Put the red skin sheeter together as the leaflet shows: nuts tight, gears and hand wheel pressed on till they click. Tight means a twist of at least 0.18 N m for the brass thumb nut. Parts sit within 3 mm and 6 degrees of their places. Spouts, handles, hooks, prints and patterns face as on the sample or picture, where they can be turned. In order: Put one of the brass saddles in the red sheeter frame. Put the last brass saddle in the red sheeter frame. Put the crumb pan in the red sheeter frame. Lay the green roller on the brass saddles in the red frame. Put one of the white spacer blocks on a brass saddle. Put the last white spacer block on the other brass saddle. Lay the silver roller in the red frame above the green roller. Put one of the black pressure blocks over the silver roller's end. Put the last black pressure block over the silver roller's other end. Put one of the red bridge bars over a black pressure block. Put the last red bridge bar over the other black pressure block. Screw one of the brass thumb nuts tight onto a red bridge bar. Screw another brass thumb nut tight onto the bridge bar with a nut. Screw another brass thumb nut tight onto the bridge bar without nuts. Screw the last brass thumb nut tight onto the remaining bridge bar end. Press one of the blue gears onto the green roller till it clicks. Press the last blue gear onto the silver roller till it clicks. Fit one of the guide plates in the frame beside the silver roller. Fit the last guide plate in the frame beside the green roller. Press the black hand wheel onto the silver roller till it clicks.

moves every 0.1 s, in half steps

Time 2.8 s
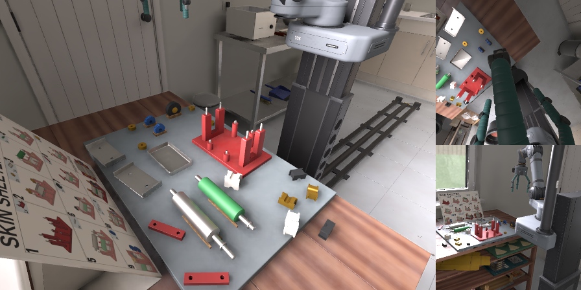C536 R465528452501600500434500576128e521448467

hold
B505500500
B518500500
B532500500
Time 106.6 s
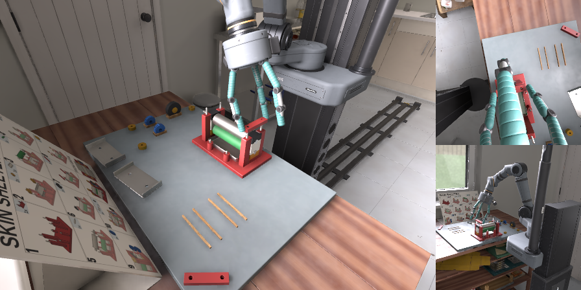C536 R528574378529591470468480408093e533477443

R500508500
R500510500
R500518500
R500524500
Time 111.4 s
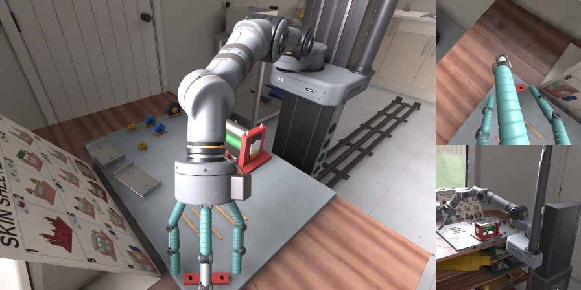C536 R496603297502583444415473456109e524529388

R500514500500500500472
R500508498
hold
hold
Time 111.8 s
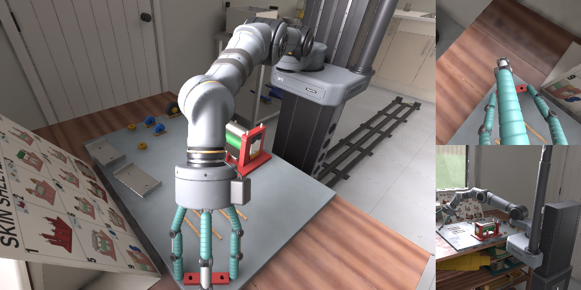C536 R496605297502583444415472456094e524530388

hold
hold
hold
hold
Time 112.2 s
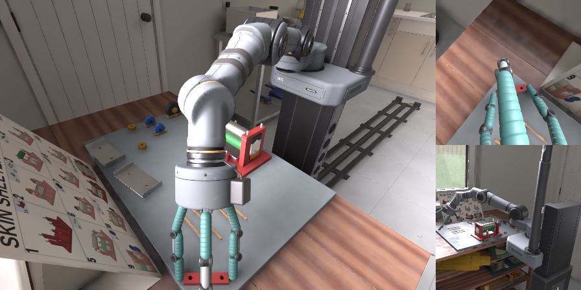C536 R496605297502583444415472456093e524530388

R500492500
R500480504500502500500
R500454518504508496500
R500432536509518491500
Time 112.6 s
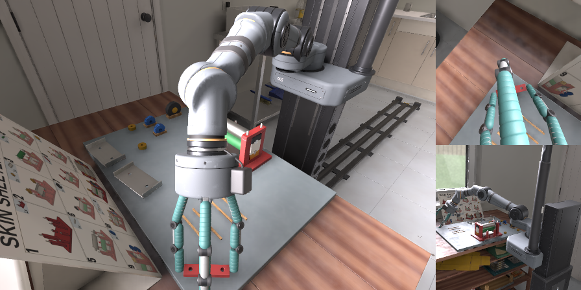C536 R496598299501584445412475459093e524525389

R501422560517530488500
R503424576521542486500
R502428586522548483500
R500432593522550485500
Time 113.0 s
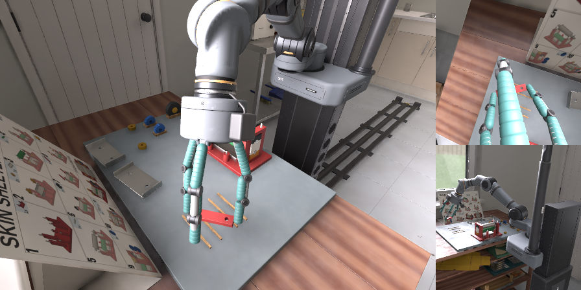C536 R496582315495591458402489486093e529507395

R499436597523554487500
R501444599523558489500
R500462605523562491500
R498482609521564494500
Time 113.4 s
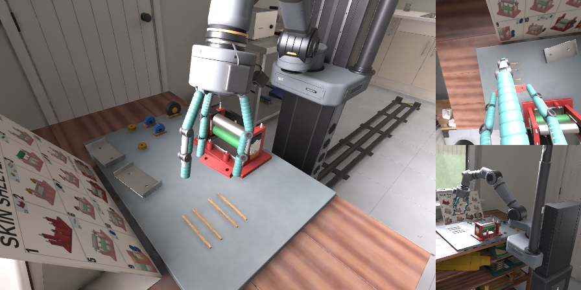C536 R495572337487596476404495529093e535494403

R499494613520568498500
R499498615520570500500
R501500615519568504500
R499500613517568508500
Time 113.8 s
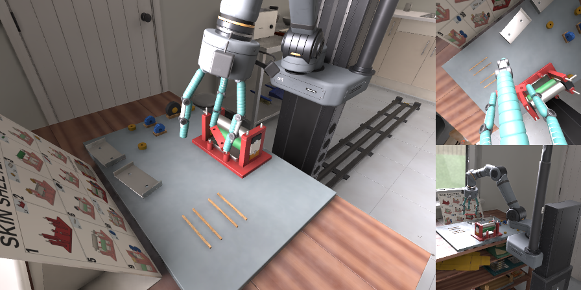C536 R495571361479598496430488571093e542485411

R499500613515570512500
R499500613516570514500e536484514
R499500613512568519500
R501498613511566523500
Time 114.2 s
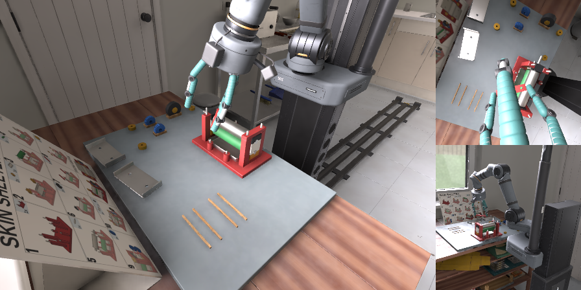C536 R495571385470594517476475594093e550481416

R499498613511564525500
R498500611509564527500
R499504599507556529500
R499502583505546528500
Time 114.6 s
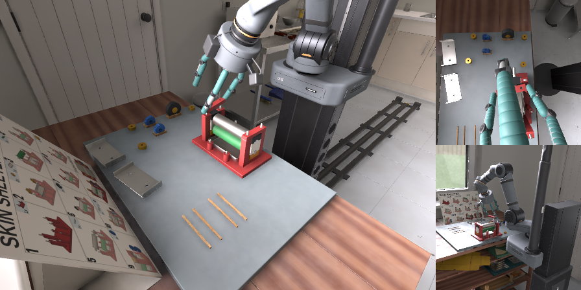C536 R494572408463586536522471593093e555479420

R500502554504530518500
R499502530503516508500
R499500512500508504500
hold
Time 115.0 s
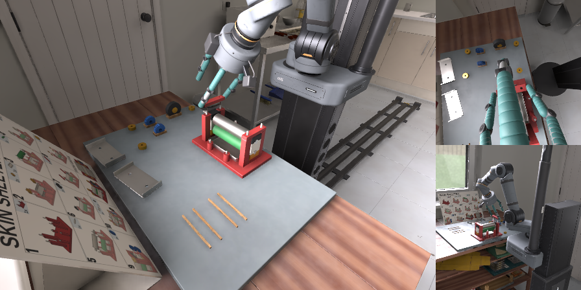C536 R494572414462583541535472589093e556478421

R502500500500500500500
hold
hold
hold
R502502500
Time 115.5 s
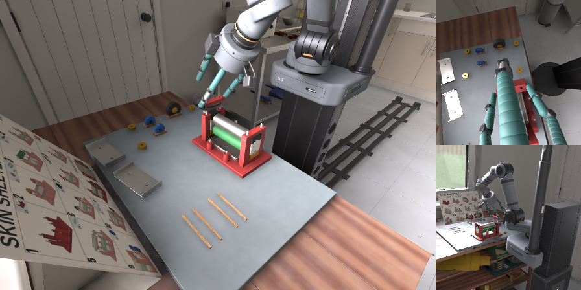C536 R494572414462583541535472589093e556478420

R502506500
R502510500
R500512500
R500510500
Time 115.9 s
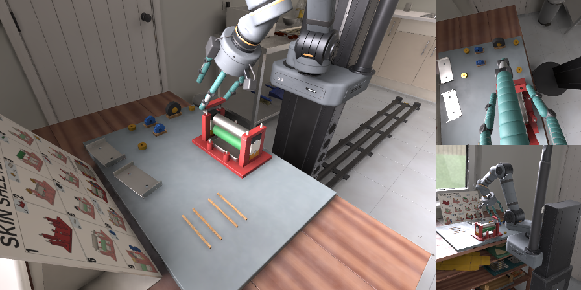C536 R495574414462583541535472589093e555479420

R500510500
R500516500
R500524500
R500520500
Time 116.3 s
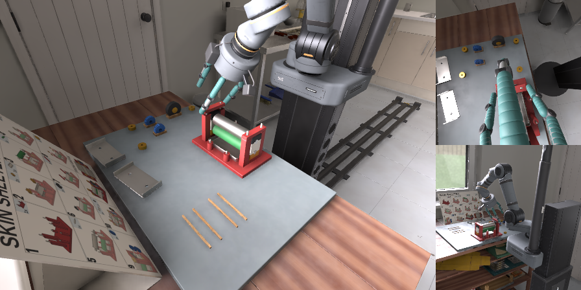C536 R495578414462583541535472589093e554480418

R500512500
hold
hold
hold
R500502500500500500510
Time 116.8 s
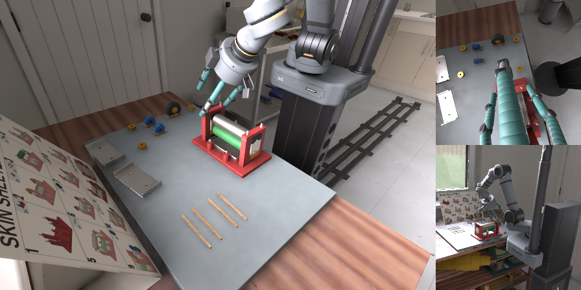C536 R495579414462583541535472589093e554480417

R500502500500500500509
hold
hold
hold
hold
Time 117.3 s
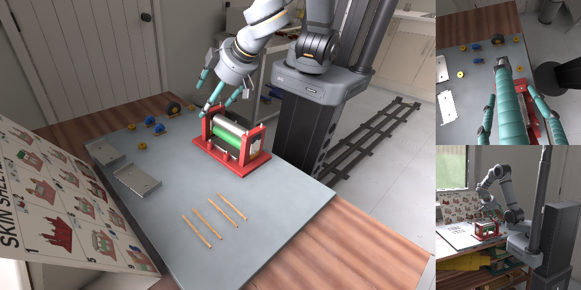C536 R495579414462583541535472589102e554480417

R500492500
R500482500
R500466502500498498500
R500456504501492494460
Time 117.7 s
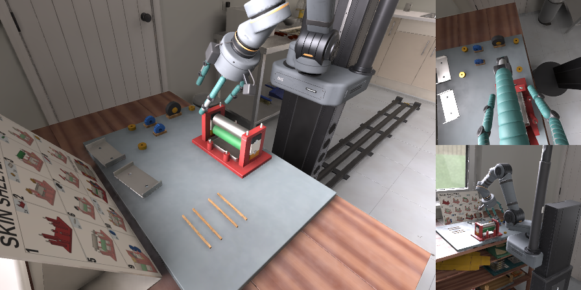C536 R495575414462583541534472590102e555479419

R501464510502478484460
R500482518505462471460
R499494528504444461460
R498500534501430454460
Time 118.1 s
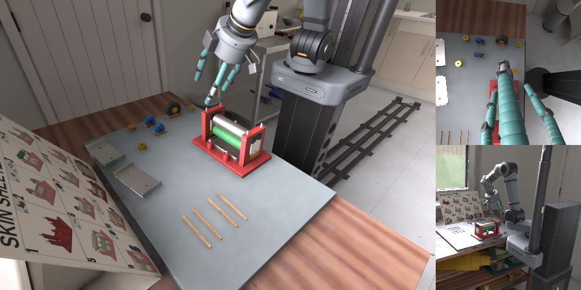C536 R495570417469589533502466594080e556476429

R500502536499422454461
R500506536497418456500
R502518534493414458500
R500534534490414463500
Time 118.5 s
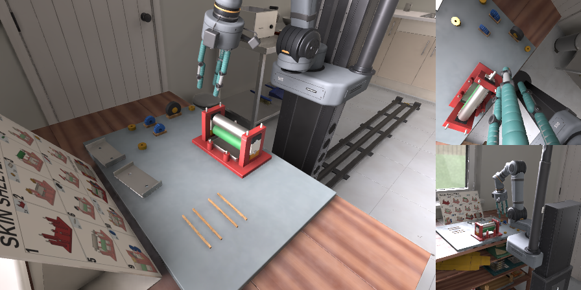C536 R495572425486598516438478576044e551473441

R498552532487422471500
R499568528485432478500
R502576520488452483500
R501578510493472491500
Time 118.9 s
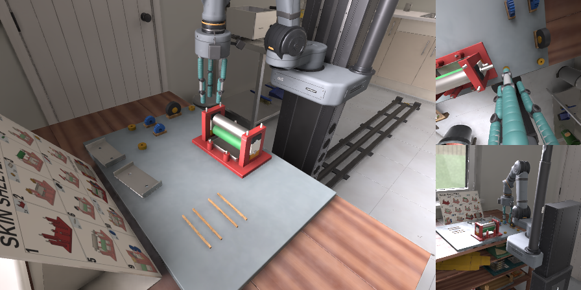C536 R495586431499600502407498538041e538474447

R500572504498486496500
R500564500
R500544500
R502522500
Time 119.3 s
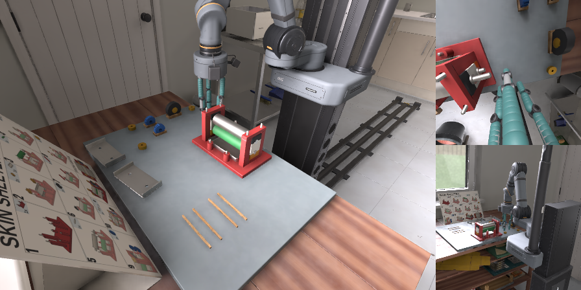C536 R495600432501600501405501532041e527478444

R502506500
hold
hold
R500506500498494500500
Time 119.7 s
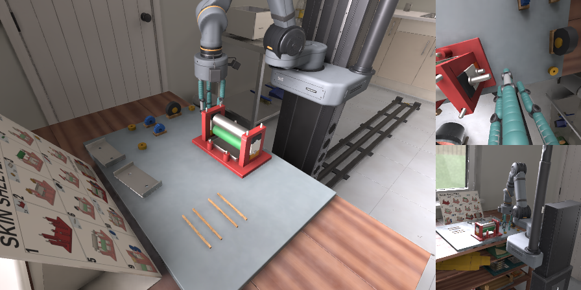C536 R495600432501600501405500532041e527478444

R500512500498488500500
R500522500498492500500
R500528500
R500524500
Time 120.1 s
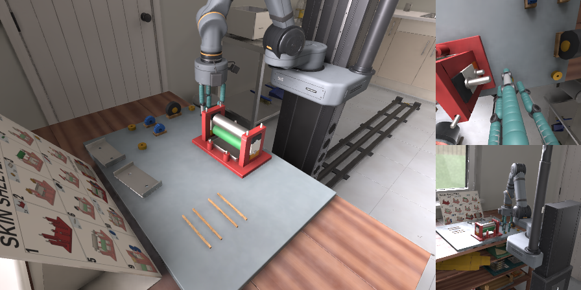C536 R495605432501600500404501527041e523480443

R500516500500500502472
hold
R502504500500500500500
R500502500
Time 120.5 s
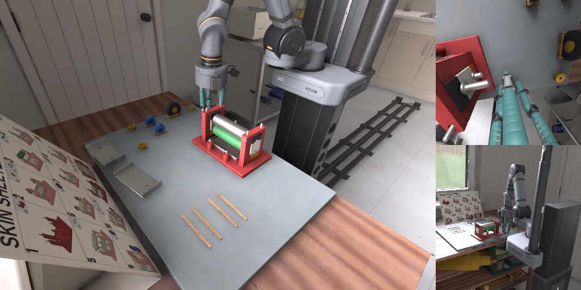C536 R495607432500600500404500527030e521481442

hold
hold
hold
hold
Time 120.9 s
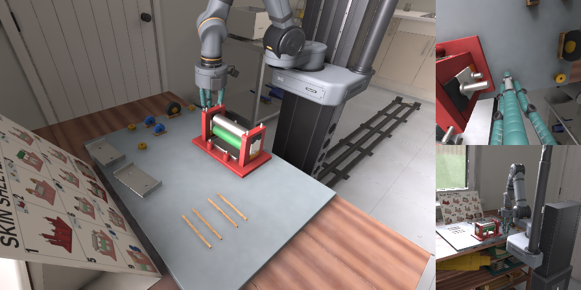C536 R495607432500600500404500527024e521481442

hold
R500492500
R500480500
R500456500
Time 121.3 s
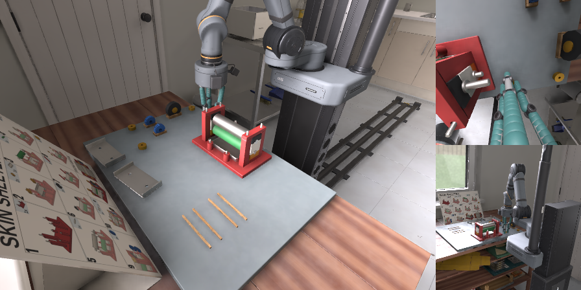C536 R495605431500600500404500527024e523480442

R500432498500498500500
R499418494500484500500
R498416486500468500500
R497416474500442500500
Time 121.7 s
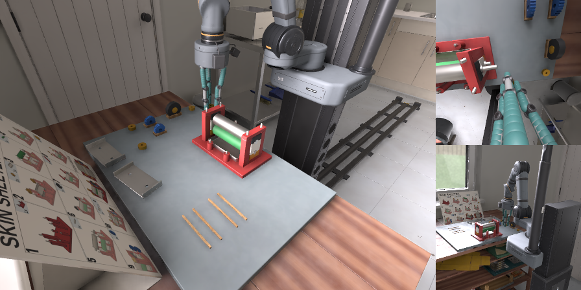C536 R495589430499600500401499515024e535475448

R496418462500418500500
R495434456502404500500
R495454452502398500500
R495478452500396498500e486504485
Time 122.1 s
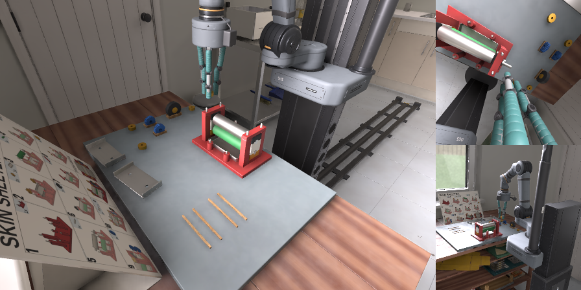C536 R494574421499600500413499450024e539474450

R495494452500396498500
R495500452500398500500
R495502454498400502500
R496504460498410500500
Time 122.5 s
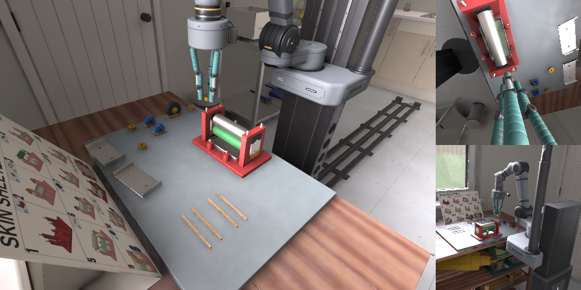C536 R493574411500600500473500404024e534475446

R496504466498424500500
R497504476498450500500
R499502488500474500500
R500500496500490500500
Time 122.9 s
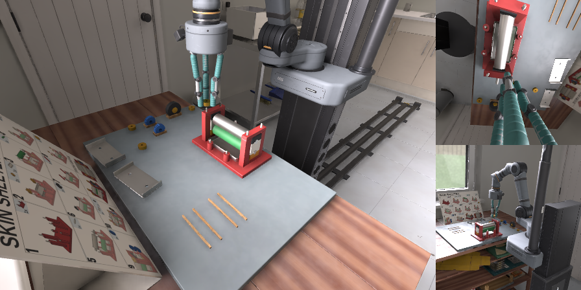C536 R492575406501600500513500401024e531477443

R500500500
hold
hold
R500502502
hold
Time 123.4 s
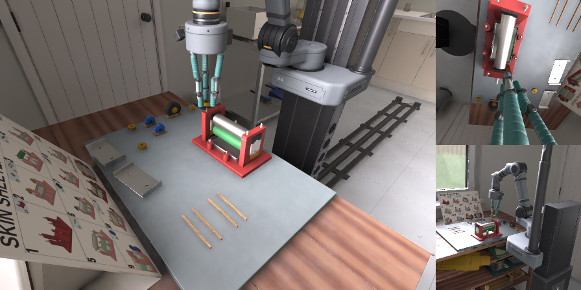C536 R492575406501600500514500401024e531477443

R500502502
R500502502
R500504500
R500504500
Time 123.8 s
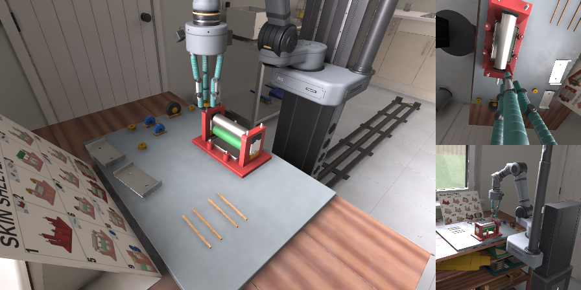C536 R492575406501600500514500401024e531477443

R500508500
R500510500
R500510500
R500510500
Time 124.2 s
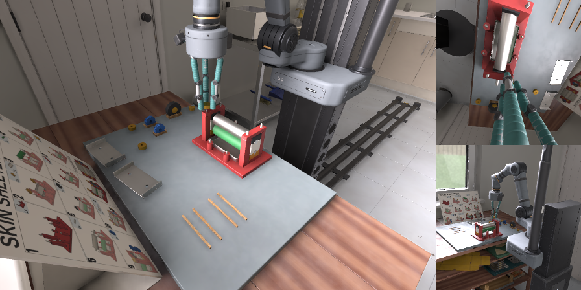C536 R492577406501600500514500401024e530477443

R500508500
R500506500
R500504500
hold
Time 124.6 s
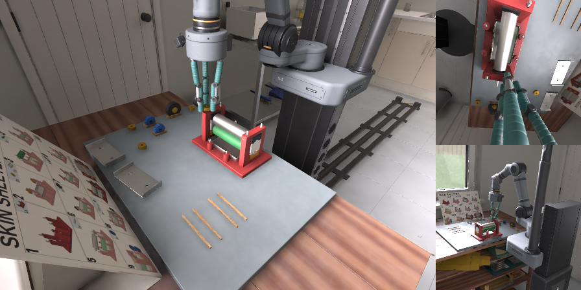C536 R493579406501600500514500401024e530477442

hold
R500502500500526500500
R500502500500558500500
R500502500500584500500
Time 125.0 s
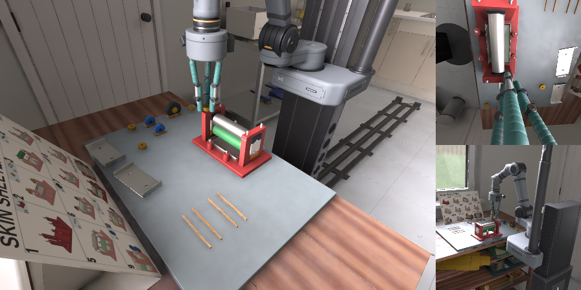C536 R493579406500600500485500401024e530477442

R500502500500600500500
R500502500500608500500
R500502500500610500500
R500502500500610500500
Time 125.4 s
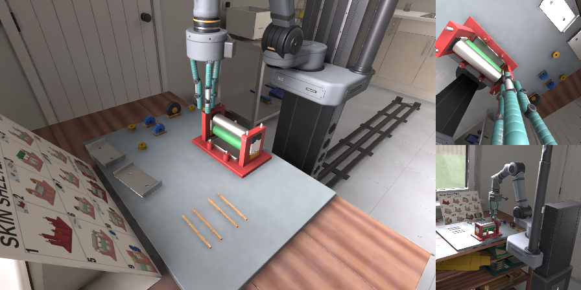C536 R493579406500600500419500442024e532477440

R500502500500610500500
R500502500500610498500
R500502500500610498500
R500502500500610500500
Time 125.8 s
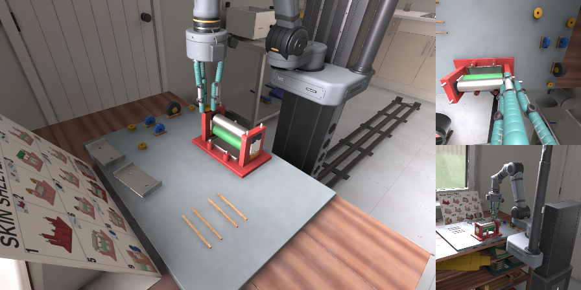C536 R493579406500600500402500521024e534477437

R500502500500610498500
R500502500500610498500
R500502500500608498500
R500502500500608498500
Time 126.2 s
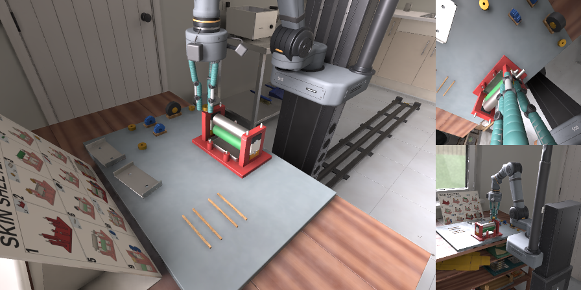C536 R493579406501600500449500586024e536477435

R500502500500610498500
R500500500498610498500
R500500500498608500500
R500500500500608500500
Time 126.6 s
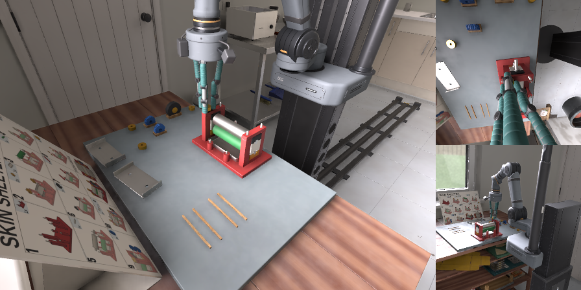C536 R493579406500600500528500596024e538478433

R500500500500610498500
R500500500498610498500
R498500500498608498500
R498500500500608498500
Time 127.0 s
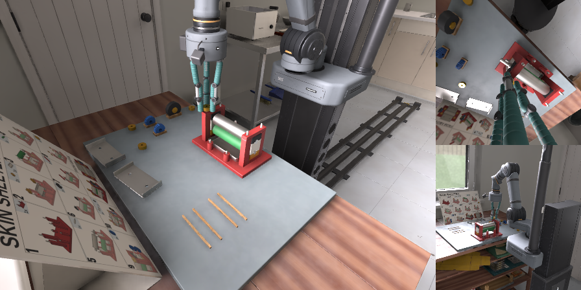C536 R493579406501600499590500545024e539479431

R498500500500610498500
R498500500500610498500
R498500500500608498500
R498500500500608498500
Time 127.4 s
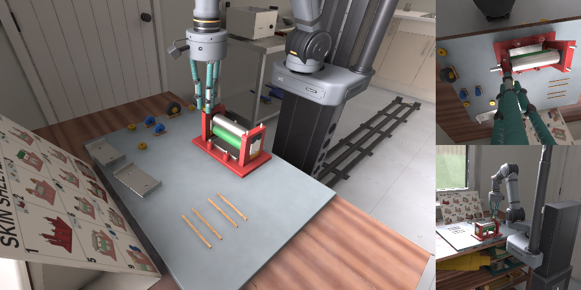C536 R493579406500600499594500465024e541480430

R498500500500606498500
R498500500500592498500
R498500500500572500510
R498500500500546500509
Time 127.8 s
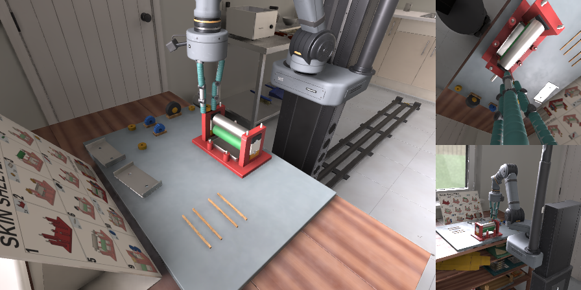C536 R492579406499600500555500417027e542480429

R498500500500522498500
hold
hold
R502500500500500500500
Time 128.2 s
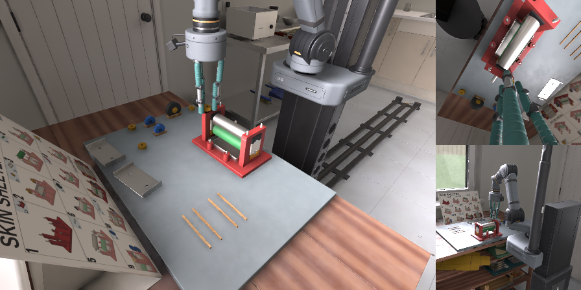C536 R492579406500600500550499414033e541481428

hold
hold
hold
R500500500500472500500
R500500500500442500500
